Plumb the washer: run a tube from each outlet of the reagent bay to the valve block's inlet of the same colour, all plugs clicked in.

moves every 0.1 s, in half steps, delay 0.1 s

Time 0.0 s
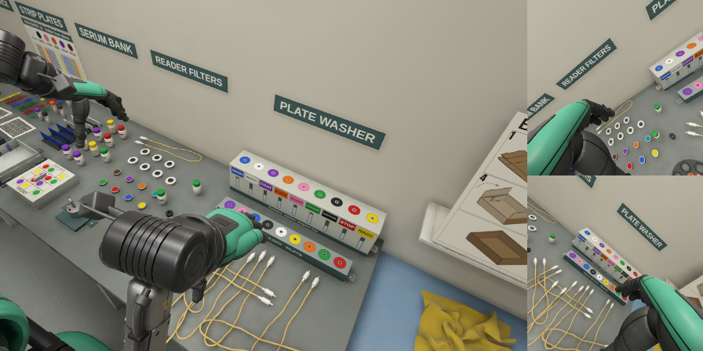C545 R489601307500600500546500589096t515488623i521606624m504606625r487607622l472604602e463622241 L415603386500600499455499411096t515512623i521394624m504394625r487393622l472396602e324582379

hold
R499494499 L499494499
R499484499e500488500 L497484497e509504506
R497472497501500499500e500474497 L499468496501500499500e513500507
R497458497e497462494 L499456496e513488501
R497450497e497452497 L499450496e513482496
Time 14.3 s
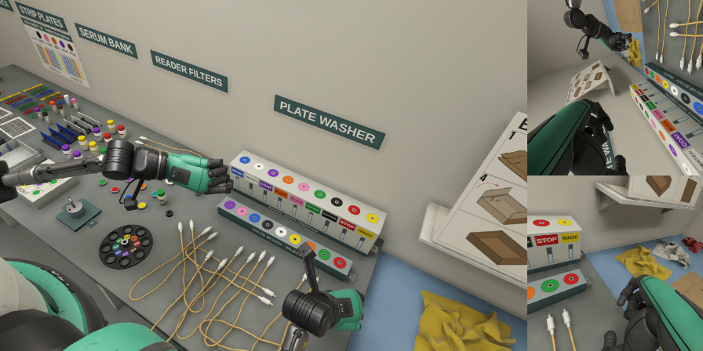C545 R549666319498594534600500507021t517520607i517570608m506544574r490540566l479539559e486650228 L481623375557541571422501563021t516480607i517430608m506456574r490460566l479461560e356624360

R489512534506526500500i501495500e486510540 L510504499503504500500i501505500
R489514534506524500500t501505500i501496500e497506528 L511506500501504499500t501495500i500504500
R489516531506522500500i500499500e511502520 L511506500503504497500t500498500i500501500
R490516530506522500500t500502498i501492497m500500499r500500499l500500499e517500517 L510506499503504497500t500498498i501508497m500500499r500500498l500500499
R490516530507522499500t500498500i500499500m500500501r499500500l500499500e516500518 L511506497501504499500t500502500i500501500m501500500r500499500l500499500
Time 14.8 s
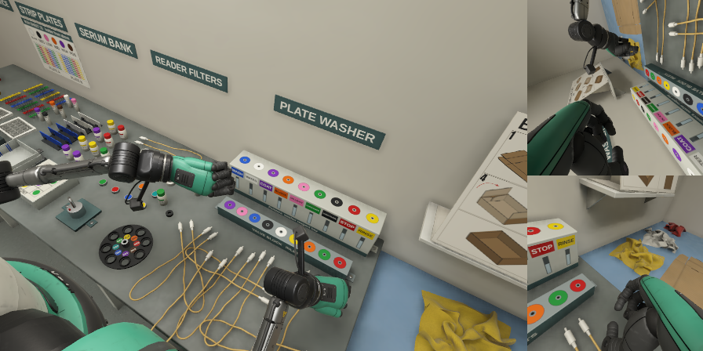C545 R546669328506592538599500484008t518530606i518563608m506544574r490540566l479539559e484652238 L484625374560538570424500565008t517470607i518437608m506456574r490460566l479461560e357625360

R493518527507518499500t500501500i500499500m500500501l500500501e504502521 L513506499501504499500t500499500i500501500l500499500
R493522521506514500500i499503501m500500501l500500501e494504520 L511506500501504499500t501491497i501507497m500500499r500500499l500500499
R494522520504512501500e496502518 L508504500501504499500t500498500i500499500m499500500r500501500l500501500
R493522518503512500500t500501500r501500500e501500513 L507504499501502499500
R493522516504510499500e506500508 L507504499501502499500i499495502m500500501r500500501
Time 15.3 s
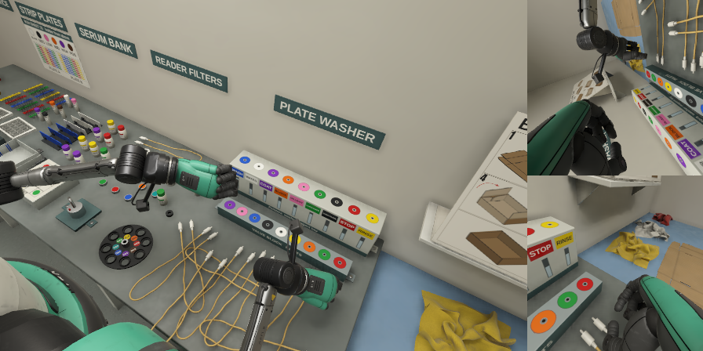C545 R545675334513590541595500470006t518531606i518562608m506544574r489540566l479539560e485653243 L487626374563537568427500568002t518466605i519441606m506456573r490460566l479461559e359625361

R494522514504508499500e507500507 L506504497501502499500
R497520511503506500500e503500508 L504504499501502499500
R497514508503506500500e500500508 L506504500501502499500
R496510507e503500506 L506506500501502499500
R497508506501504499500e510498501 L506504500501502499500
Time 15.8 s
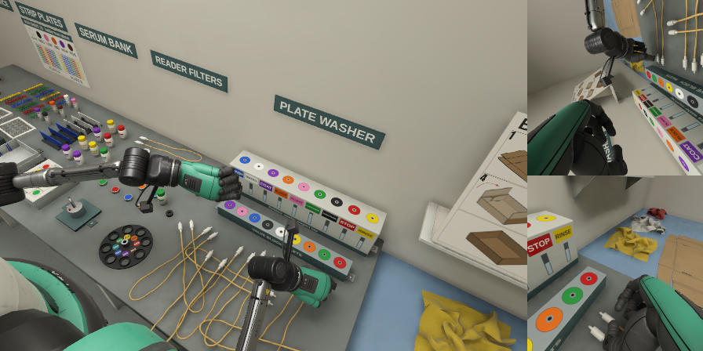C545 R543680337517589543593500463006t518532606i518562608m506544574r490540566l479539560e486653245 L489627374565535568428500569006t517468606i518438608m506456574r490460566l479461559e360625360

R499508504e516496501 L504504499
R499508504500502500500e514496500 L504502499501502499500
Re508498500 L504502499
hold
R500500500 L500500500
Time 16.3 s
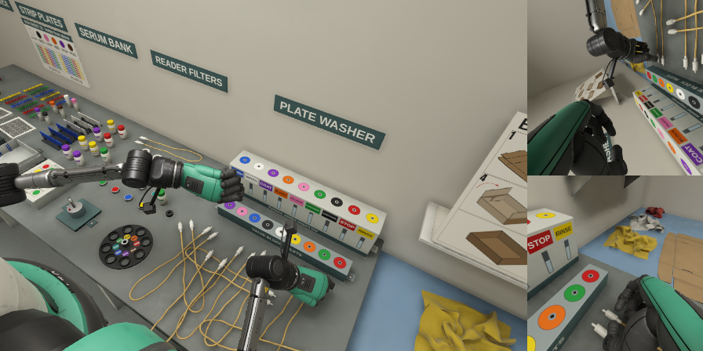C545 R543681338518588543592500462006t518532606i518562608m506544574r490540566l479539560e489652245 L490628374566534567429500570006t517468606i518438608m506456574r490460566l479461559e360626360

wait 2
R501502496
R501506493
R503506492
R504506490
R504506490500498500500
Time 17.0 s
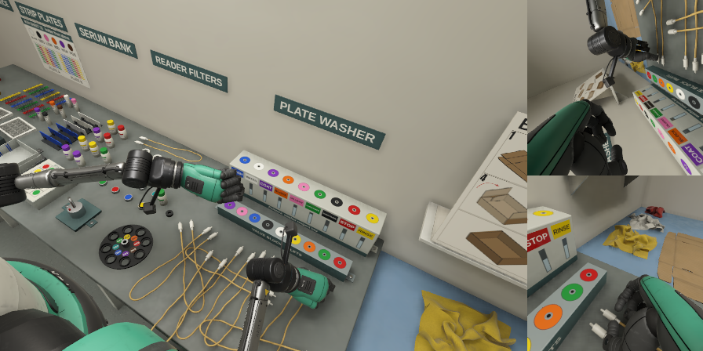C545 R544682337518588543592500462006t518532606i518562608m506544574r490540566l479539560e489652244 L490628374566534567429500570006t517468606i518438608m506456574r490460566l479461559e360626360

R503506492
R501506493
R500510494
R501512496
R501512499
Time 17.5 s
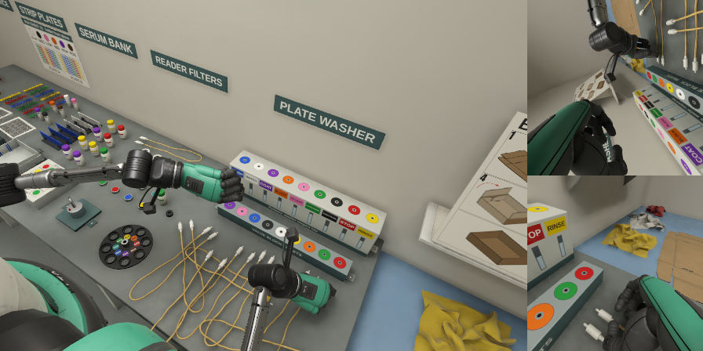C545 R544684335517588543593500463006t518532606i518562608m506544574r490540566l479539560e489652242 L490628374566534567429500570006t517468606i518438608m506456574r490460566l479461559e360626360

R500510500
R500510500
R500510500
R500512500
R499512499
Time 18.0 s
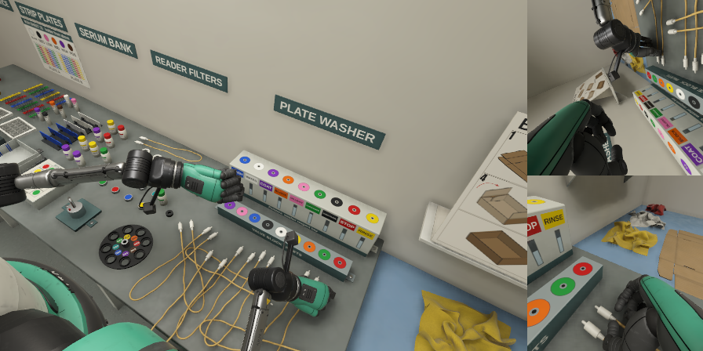C545 R545687335517588543593500463006t518532606i518562608m506544574r490540566l479539560e488652241 L490628374566534567429500570006t517468606i518438608m506456574r490460566l479461559e360626360

R500512500
R500512500
R500498500i500500501
hold
hold
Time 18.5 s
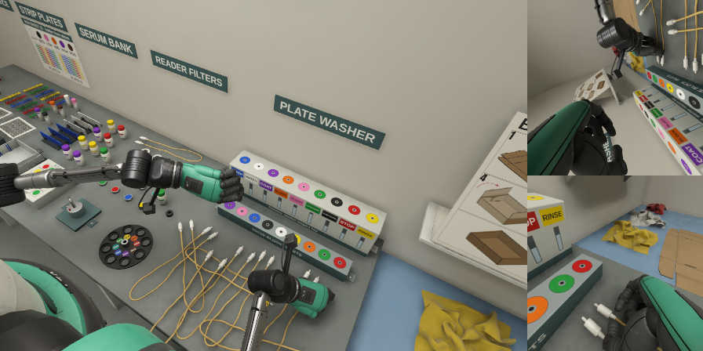C545 R544689335518588543593500463006t518532606i518562607m506544574r490540566l479539560e488652241 L490628374566534567429500570006t517468606i518438608m506456574r490460566l479461559e360626360

hold
hold
hold
Rt499503500i500496500
R499502501t500505500i501495500
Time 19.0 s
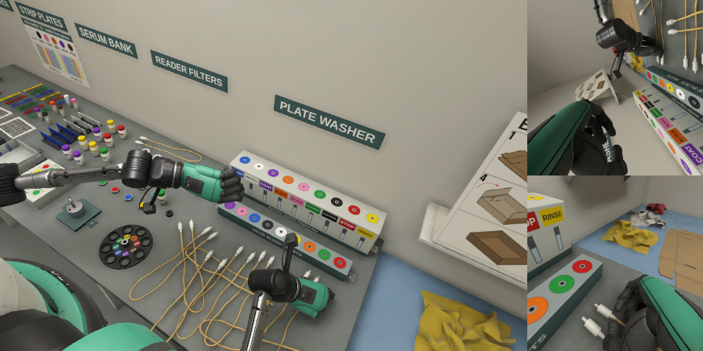C545 R545689335517588543593500463006t518532606i518562608m506544574r490540566l479539560e488652241 L490628374566534567429500570006t517468606i518438608m506456574r490460566l479461559e360626360

Ri501495500
R500502500i500495500
Ri500495500
Ri500495500
Ri500499500
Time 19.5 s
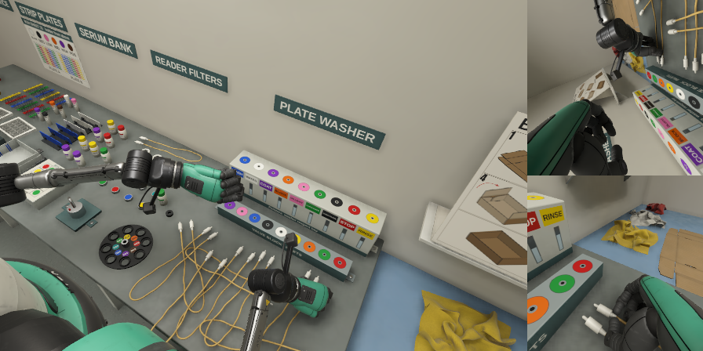C545 R545689335518588543593500463000t518536606i519555608m506544574r490540566l479539560e488652241 L490628374566534567429500570006t517468606i518438608m506456574r490460566l479461559e360626360

Rt500501499i501498499m500500499r500500499l500500499
Rt500504497i501495497m500500497r500500497l500500498
Rt500506497i501493497l501500497
Rt500505498i500495498m500500497r500500497
Rt500503499i500497499m500500497r500500497l501501497
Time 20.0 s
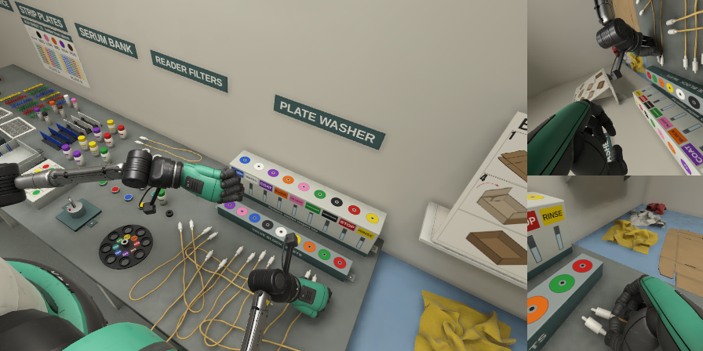C545 R545689335517588543593500463000t518537606i519553607m506544572r491540564l479539558e488652241 L490628374566534567429500570006t517468606i518438608m506456574r490460566l479461559e360626360

Ri501496498m500500497
R500498500t500507497i501494496m500500497r499500497l500500498
R500490500499500501500t501512494i502489493m500500497l500500498
R500476503494496503500t501510495i502491494m500500497r500500497l500500498
R500456508489488503500t501509496i502492495m500500497l500501498
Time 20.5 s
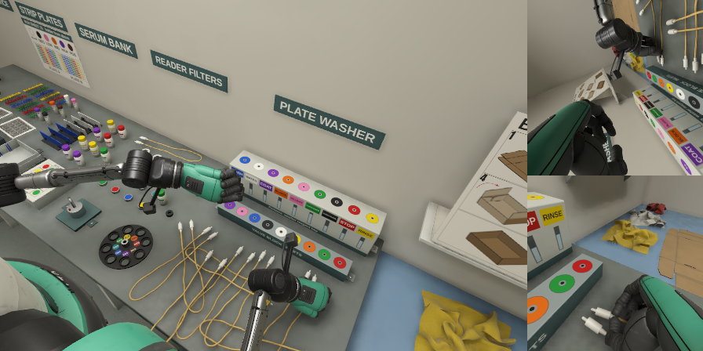C545 R544688335517589542593500463000t518537606i519552608m506544567r490540560l479540554e489652242 L490628374566534567429500570006t517468606i518438608m506456574r490460566l479461559e360626360

R501442518486472503500i501492495m500500497r500501498l500501498
R502434533483450503500m500501498
R504430544477430500500r500501499l500501499e575474512
R509430554473420496500t501509495i499491495m500501499r500501499l500501499e589464524
R514436557467416493500t501511494i499489494
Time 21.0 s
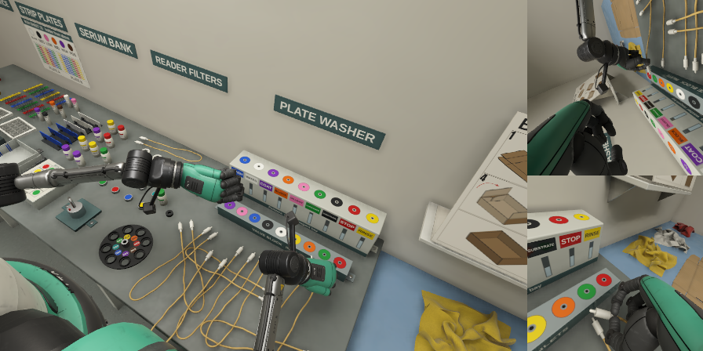C545 R544672342500595530600499503000t518538606i522552608m506545563r490541557l478541552e504647247 L490628374566534567429500570006t517468606i518438608m506456574r490460566l479461559e360625360

R526444554458420486500t502513492i500487491r499501499
R537450551450424476500t502516491i502485490r499501499
R545458545448428465500t503518489i504484488r500502499
R544466535450430456500t503519488i504482487
R535478518456432451500r500501500
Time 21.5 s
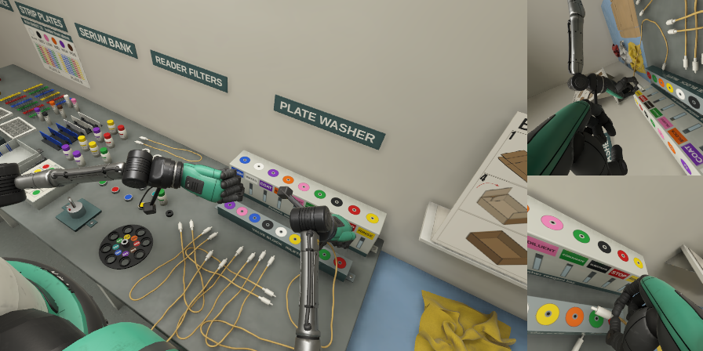C545 R552660353508599493579498562000t517538606i519551608m506545563r490542556l478542551e520636259 L490628374566534567429500570006t517468606i518438608m506456574r490460566l479461559e360626360

R527490501463430446500
R518504482473428445500t503520487
R511512469483426443500
R508518460490426442500
R507518462497430443500
